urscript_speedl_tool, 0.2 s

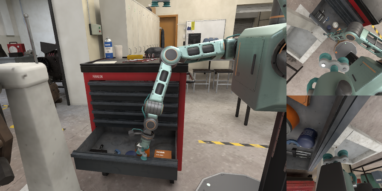R -28 565 715, -28 95 -9, 52 7 -85, 40. L 69 -118 690, -3 99 11, 94 -1 34, 40. Camera 728, -1 32 95, 100 3 0

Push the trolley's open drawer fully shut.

speedl(in_tool([-0.086, 0.177, 0.056, 0.12, -0.26, 0.19]), a=5) # right
rq_move(0) # right
speedl(in_tool([0.000, 0.000, 0.000, 0.00, 0.00, 0.00]), a=5) # left
rq_move(0) # left
